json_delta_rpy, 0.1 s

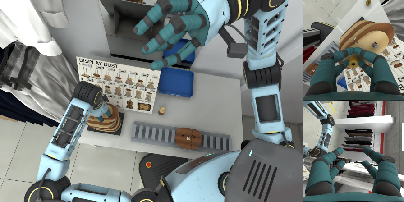R 365 142 767, -12 96 -25, -2 25 97, 44, tips 19 -30 131, 19 30 131, -19 30 131, -19 -30 131. L 448 296 269, 0 0 -100, 94 33 0, 0, tips 19 8 127, 19 -5 126, -19 -17 130, -19 17 130. Base. Camera 203 226 1006, 28 -20 -94, -35 -93 9

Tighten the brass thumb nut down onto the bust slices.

{"left": {"position": {"x": -0.9, "y": -1.2, "z": 0.0}, "rotation": {"roll": 0.0, "pitch": 0.0, "yaw": 4.2}, "grip": 0.22, "thumb": {"thumb_x": 0.0, "thumb_y": 6.5, "thumb_z": 1.1}, "index": {"index_x": 0.0, "index_y": -7.3, "index_z": 1.0}, "middle": {"middle_x": 0.0, "middle_y": -8.1, "middle_z": 2.0}, "ring": {"ring_x": 0.0, "ring_y": 8.1, "ring_z": 2.0}}}
